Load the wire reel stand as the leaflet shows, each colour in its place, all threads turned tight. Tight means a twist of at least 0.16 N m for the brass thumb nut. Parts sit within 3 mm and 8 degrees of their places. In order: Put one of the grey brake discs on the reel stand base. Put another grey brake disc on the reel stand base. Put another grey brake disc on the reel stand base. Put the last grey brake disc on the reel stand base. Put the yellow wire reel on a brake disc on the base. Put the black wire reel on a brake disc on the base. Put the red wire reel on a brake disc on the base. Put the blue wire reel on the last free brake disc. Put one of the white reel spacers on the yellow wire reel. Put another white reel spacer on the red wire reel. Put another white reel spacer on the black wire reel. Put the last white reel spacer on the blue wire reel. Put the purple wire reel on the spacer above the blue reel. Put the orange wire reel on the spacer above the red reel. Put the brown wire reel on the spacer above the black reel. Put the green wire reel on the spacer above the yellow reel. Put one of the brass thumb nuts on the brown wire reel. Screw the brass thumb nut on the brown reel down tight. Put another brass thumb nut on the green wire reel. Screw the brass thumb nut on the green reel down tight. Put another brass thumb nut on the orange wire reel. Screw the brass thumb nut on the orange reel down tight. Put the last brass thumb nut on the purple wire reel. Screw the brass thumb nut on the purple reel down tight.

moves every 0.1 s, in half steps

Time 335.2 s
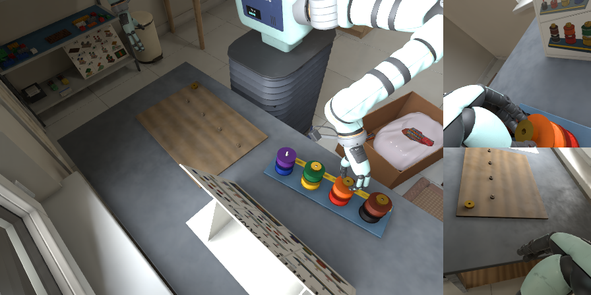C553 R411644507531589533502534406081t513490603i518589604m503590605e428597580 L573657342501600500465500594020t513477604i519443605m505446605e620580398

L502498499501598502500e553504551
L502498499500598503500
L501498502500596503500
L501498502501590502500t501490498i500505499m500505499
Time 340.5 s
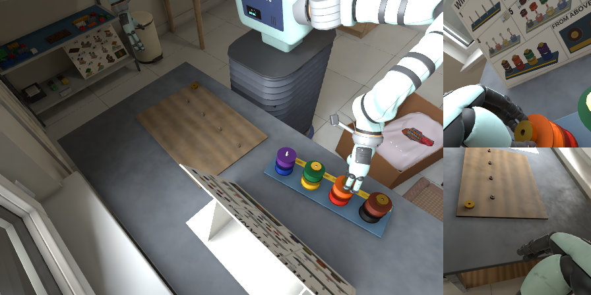C553 R411644507531589533502534406081t513490603i518589604m503590605e428597580 L572658342501600501532499595020t513477604i520444606m505444605e629579407

L503498500500572503500t500494498i500504499m500503499
L503496500498532504500t500501500i500501500m500501500
L503498500501486502500t500501500i500499500m500499500
L504498502503444500500t500502500i499499500m500499500
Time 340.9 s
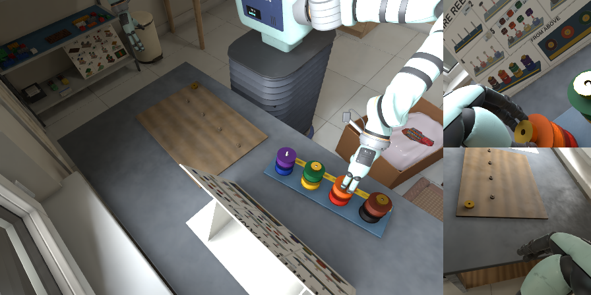C553 R411644507531589533502534406081t513490603i518589604m503590605e428597580 L572658342500600501543499590024t512479604i520442606m505443605e630579409

L502498503500420500500t500502500i499498500m500498500
L501496502498406501500t500503500i499498500m500498500
L501496502498400501500t500504500i500495499m500495500
L501498502499400498500i500496499
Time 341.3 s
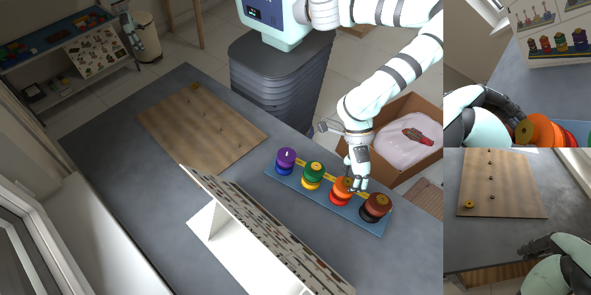C553 R411644507531589533502534406081t513490603i518589604m503590605e428597579 L573657342499600500473500596030t512482604i519438606m505440605e624579403

L498498501499400498500i501498499
L498496501500400500500
L500496503502400499500m501500500e429508448
L498498504502400499500
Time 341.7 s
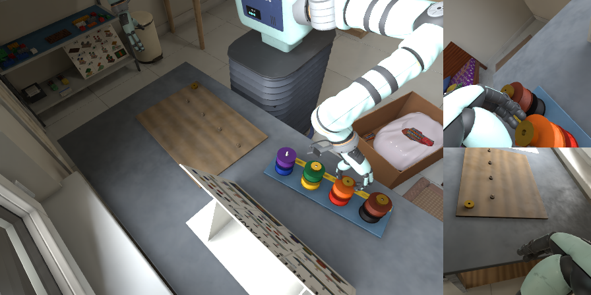C553 R411644507531589533502534406081t513490603i518589604m503590605e428597580 L572657342499600500414499552033t512483604i520437605m505438605e612581392

L497496502500400497500
L500498503502400499500
L500498503502400499500
L498498501502400499500
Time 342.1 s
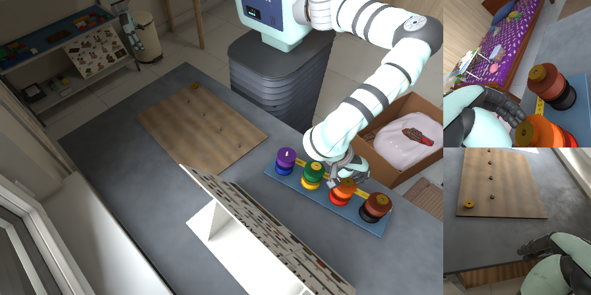C553 R411644507531589533502534406081t513490603i518589604m503590605e428596580 L572658343500600500403500477033t512483604i520437605m506438605e599583385

L498498501500402500500
L498496501500402500500
L500496500500402500500
L501498502500404500500
